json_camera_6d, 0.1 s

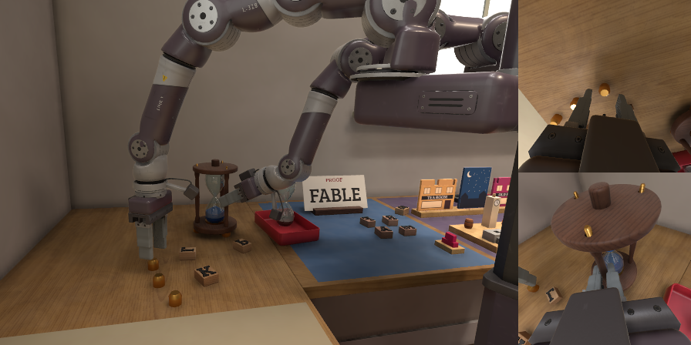R -89 76 891, -78 39 50, 47 -16 87, 12. L -232 167 717, -3 98 21, 23 -19 95, 45. Base. Camera 365, 3 -98 -21
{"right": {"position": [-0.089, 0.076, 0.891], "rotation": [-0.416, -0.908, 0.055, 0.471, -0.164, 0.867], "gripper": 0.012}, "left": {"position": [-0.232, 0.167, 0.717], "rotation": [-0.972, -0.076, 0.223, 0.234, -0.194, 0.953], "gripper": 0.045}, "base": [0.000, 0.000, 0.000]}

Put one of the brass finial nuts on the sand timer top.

{"right": {"position": [-0.090, 0.076, 0.892], "rotation": [-0.415, -0.908, 0.054, 0.470, -0.163, 0.868], "gripper": 0.000}, "left": {"position": [-0.233, 0.170, 0.719], "rotation": [-0.972, -0.076, 0.224, 0.234, -0.193, 0.953], "gripper": 0.045}, "base": [0.000, 0.000, 0.000]}
